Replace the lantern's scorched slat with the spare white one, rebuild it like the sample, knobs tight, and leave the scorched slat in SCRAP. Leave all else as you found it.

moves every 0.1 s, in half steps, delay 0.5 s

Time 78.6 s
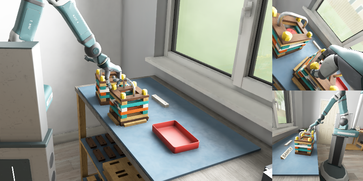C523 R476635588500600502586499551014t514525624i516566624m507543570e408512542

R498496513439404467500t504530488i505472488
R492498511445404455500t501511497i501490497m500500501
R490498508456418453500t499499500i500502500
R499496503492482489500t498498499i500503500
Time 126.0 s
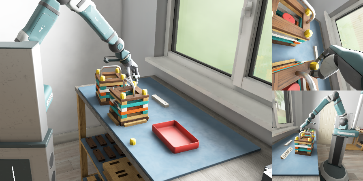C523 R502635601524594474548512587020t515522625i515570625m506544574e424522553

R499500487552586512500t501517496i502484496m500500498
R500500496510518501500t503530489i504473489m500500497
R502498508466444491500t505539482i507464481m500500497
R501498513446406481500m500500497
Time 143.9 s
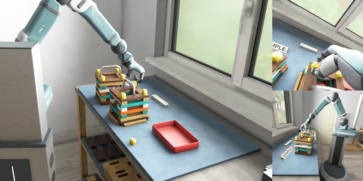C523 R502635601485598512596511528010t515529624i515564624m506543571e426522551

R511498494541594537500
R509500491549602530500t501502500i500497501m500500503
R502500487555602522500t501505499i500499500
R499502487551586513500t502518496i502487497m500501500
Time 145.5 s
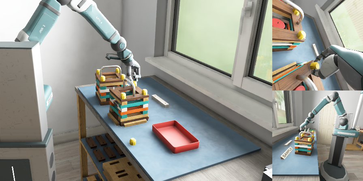C523 R502635601516596476557511582012t513526624i521563624m506543570e424522553

Ri499499500
R502498499510522510500t500502500
R507498496525562529500
R512498493537590539500t500502500i500499500
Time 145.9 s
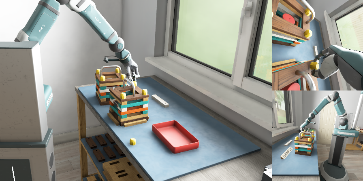C523 R502635601523594474549512587014t513525624i524565625m506543571e424522553

R511498492545600537500t500502500
R505500488551602527500t502499500i493494500m500500503
R501502486557600517500t503509498i494496498m500500501
R501502490533556507500t504524493i497482492m500500499
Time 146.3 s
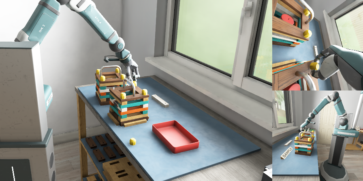C523 R502635601519595475553511584015t513525624i523566625m506543572e424522553

R501498502485476497500t505537485i504469483m500500497
R501496511452420487500t505538483i506465481m500500497
R500496512446400477500t504539482i507464481m500500497
R494498510450396468500t501521493i503481493m500500499
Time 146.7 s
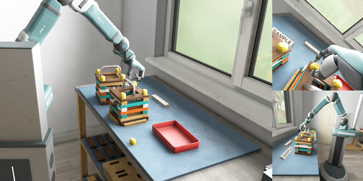C523 R502635601486599507594511533014t513525624i521564626m506543572e426522551

R490498508455398459500t499500500i500501500m500500502
R495498503477442474500t499499499i500502500m500500502
R504498500508522510500t498499500
R511498496533578535500
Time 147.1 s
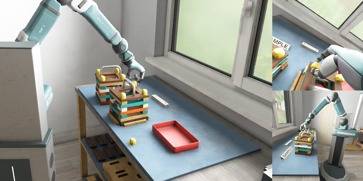C523 R502635601486599505593511536010t516528623i516563624m506543571e426522551

R510498492544598535500
R505500488551602527500t501515497i501490498m500500501
R501500486558600518500t504531490i504475491m500500499
R500500491533556507500t505536485i505470486m500500497
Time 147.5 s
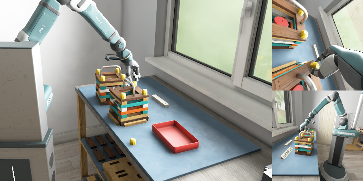C523 R502635601515596476557511581013t517526624i516565624m507543571e424522553

R502498504485476497500t505530489i503474489
R502498512454420487500t505524492i501478492m500500497
R499498514446400477500t505522493i500480492m500500497
R493500513450396468500t504512497i498489496m500500499
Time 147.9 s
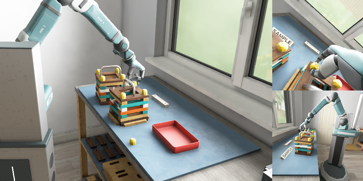C523 R502635601486599507594511533013t514526624i516564624m507543572e426522551

R490502510455398459500t499501499i501500500m500500502
R493500504477442474500t498499499i503502500m500500502
R503498501508522511500i501502500
R509498495533580535500i501501500
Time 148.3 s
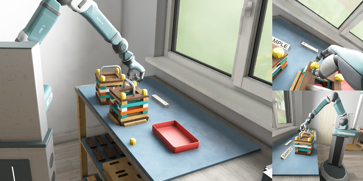C523 R502635600486599505593511535010t512528624i521563625m507543569e426522551

R510500492545600537500
R505502488551602527500t502499501i497494501m500500505
R501502486558600518500t503514497i498490497m500500504
R500500491534556509500t505530490i502476490m500501500
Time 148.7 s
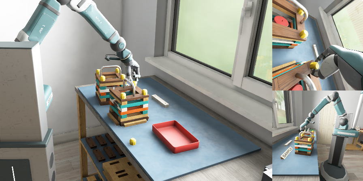C523 R502635601516596476557511582014t514526624i518565625m507543569e424522553

R501498502485478497500t505537485i505469484m500500497
R501496511454420487500t504532487i504471486
R499496514446400477500t505534486i503469485m500500497
R494498510450396468500t502518495i502484495m500500499
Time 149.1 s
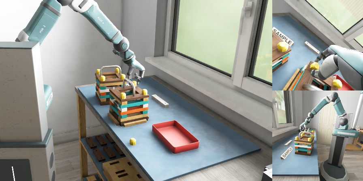C523 R502635601486599507594511533015t513524624i518565625m507543570e426522551

R489500508455398459500t499500500i502500501m500500501
R494500506477444474500t499499499i502502500m500500502
R503498501508524511500i501501500
R511498494533580535500
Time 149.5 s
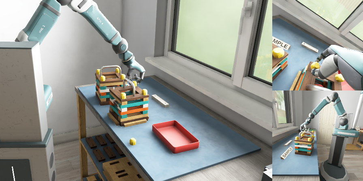C523 R502635601486599505593511536010t514528623i517563624m507543570e426522551

R510500492544598535500t500501500
R505500488551602527500t503513498i499491497m500500503
R501500486558600518500t505529491i502476490m499500500
Rt505535487i503469486m500500497
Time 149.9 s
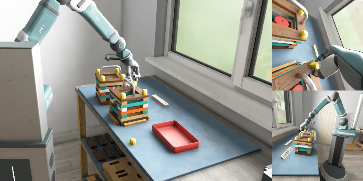C523 R502635601516596476557511581014t514526624i517565625m507543570e424522553

R503498501485476497500t504527491i502476490m500500497
R501498511452420487500t503519495i500482494m500500497
R498498513446400477500t503521493i502481493m500500497
R494500510450396468500t500512497i502490497m500500499
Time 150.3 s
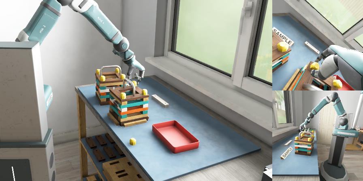C523 R502635601486599507594511533013t513526623i518565625m507544571e426522551

R489502508455398459500t498501500i501500500m500500501
R493500504t498498500i500502500m500500502
R504498500508520511500i500502500
R511498494533578535500
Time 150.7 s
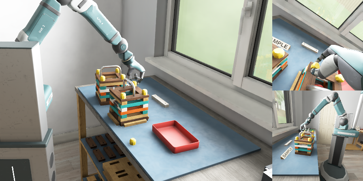C523 R502635601486599505593511536011t516527624i515563624m506544568e426522551

R510500492544598535500
R505500488551602527500t501511498i500495499m500500505
R501502486558602518500t502522494i501484495m500500502
R500502491533556507500t504533488i503473489m500500498
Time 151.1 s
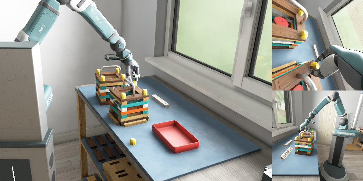C523 R502635601516596476557511581014t516526624i517565625m506544568e424522553

R502498504485476497500t505533487i504472488m500500497
R502496512452420487500t504529489i502474489m500500497
R500496516446400477500i499473488m500500497
R495498512450396468500t502516495i501486495m500500499
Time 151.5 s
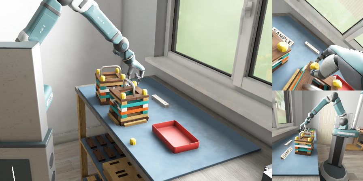C523 R502635601486599507594511533014t515525624i517565624m506543570e426522551

R490500510455396459500t499501499i502500500m500500501
R490502508466420464500t499500499i501502500
R495500503484460479500
hold
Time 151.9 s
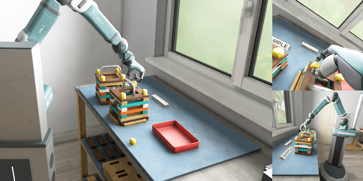C523 R502635601486599505593511535010t514529624i518564624m506543568e426522551

Rt499502500i501500500
R499500503
R503498501508522511500t499503499i501499500
R510498497524562532500t499504499
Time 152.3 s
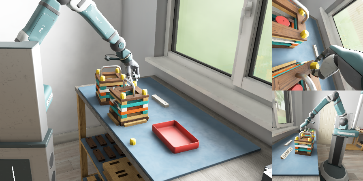C523 R502635601520595474552512584013t514526624i519565624m506544568e424522553

R512498493538590541500t500504499i500499500
R509498491544600535500t501504500
R505498488551602527500t504499501i495495501m500500506
R502502487558600518500t504501501i494504501
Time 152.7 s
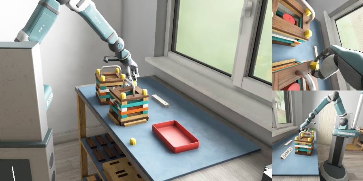C523 R502635601524594474549512587014t513525624i521566624m506544568e424521553

R501502490533554507500t503508499i496498499m500500503
R501500502485476497500t501515496i500492496m500500497
R500500512454420487500t502516495i502488496
R498500513447400479500t502518495i502486496m500500497
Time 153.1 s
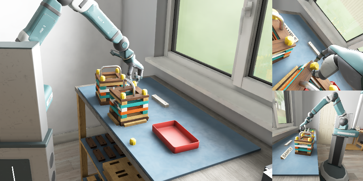C523 R502635601490599495586511549013t511526623i521565624m506544568e426522552

R494498510450396468500t501509498i501494499m500499500
R490500510455398459500t499500500i499501500m500500502
R494500506477444474500t498497500i499503500
R504498500508522511500t498498500
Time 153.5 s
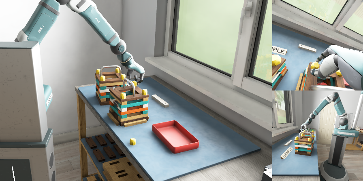C523 R502635601485597518597511520012t515528624i516566625m506543572e426522550

R511498496533578535500
R510498492544598535500
R503500489551602527500i500492501m500500502
R499500487558600518500t501505499i500499500
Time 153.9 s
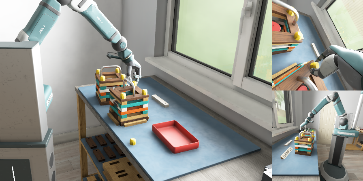C523 R502635601511597478562511578012t517527624i516565625m507543571e425522553

R501502490533556507500t501512498i501493498m500500499
R501500502485476497500t502517496i502488496m500500497
R501500511452420487500t502517496i502486496
R499500514446400477500t501516496m500500497
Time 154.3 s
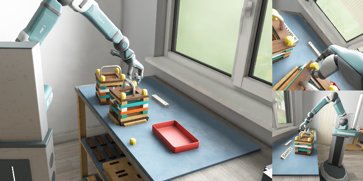C523 R502635601490599495586511549016t515524624i516567624m507543572e426522552

R493500513450396468500t500508498i501494498m500500499
R490502510455398459500t499500500i500501500m500500501
R494500506477444474500t499498500i500503500m500500502
R503498501508522511500t499499500
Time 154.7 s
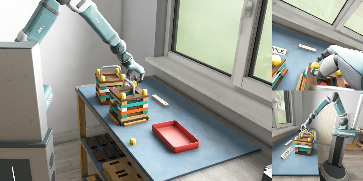C523 R502635601485597518597511520011t516528624i516565625m507543572e425522550

R511498494533580535500
R510498492544600535500
R505500488551602527500i500493501m499500503
R501500486558600518500t500506499i499499500
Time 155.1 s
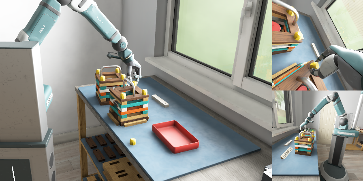C523 R502635601511597477562511578012t516527624i516565625m507543570e425522553

R500500491533556507500t501512497i501494498m500500499
R501500502485476497500t502517496i502489496m500500497
R502500512452420487500t502516496i502487496
R499498514447400479500t501516496i501486496m500500497
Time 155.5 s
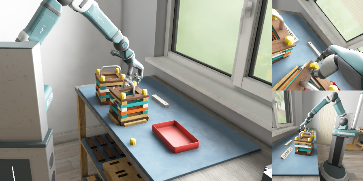C523 R502635601490599495586511549016t515525624i516567625m507543571e426522552

R493500513450396468500t500508498i500494498m500500499
R490502510456398458500t499500500i500501500m500500501
R494500506477444474500t500499500i501503501m500500502
R503498501508522511500i501502500
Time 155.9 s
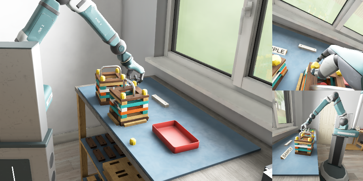C523 R502635600485597518597511520011t515528624i516565625m506543572e426522550

R509498495533580535500i500501500
R510498492544600535500
R505500488551602527500t499501500i499493501m500500503
R501502486558600518500t500505499i500499500
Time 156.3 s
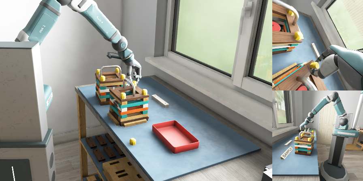C523 R502635601511597478562511578012t516527624i516565624m506543570e425522553

R500502491533556507500t500511498i500494498m500500499
R501500502485476497500t502517495i502489495m500500497
R501498511452420487500t502517496i502487496
R499498514447400479500i502486496m500500497
